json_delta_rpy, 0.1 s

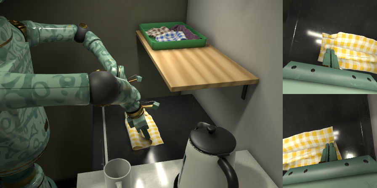R 528 -4 47, 34 0 -94, -1 -100 0, 2. L 512 206 49, 35 0 -94, 0 -100 0, 2. Base. Camera 348 -768 679, 18 86 -48, 98 -21 -1

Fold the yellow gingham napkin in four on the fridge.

{"right": {"position": {"x": 0.1, "y": 0.5, "z": 0.0}, "grip": 0.00}, "left": {"position": {"x": 0.9, "y": -0.2, "z": 0.1}, "grip": 0.01}}
